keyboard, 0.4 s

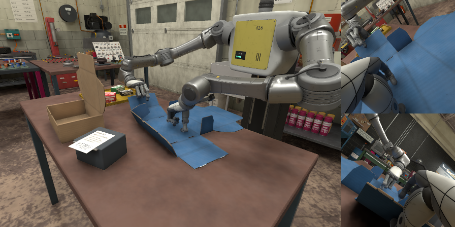R -123 319 922, 32 81 -49, 44 -58 -68, 30, tips 14 18 123, 16 82 123, 6 47 80, -11 43 72. L 37 378 754, -3 100 3, 54 4 -84, 28, tips 15 -20 121, 16 -82 123, 6 -47 80, -11 -44 72. Base. Camera 383, 0 38 93, 100 -1 0

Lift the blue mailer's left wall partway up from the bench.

R> d18 r39 s28 i8 j5 x3 thumb 0 1 0 L> x15 thumb 0 -1 -1
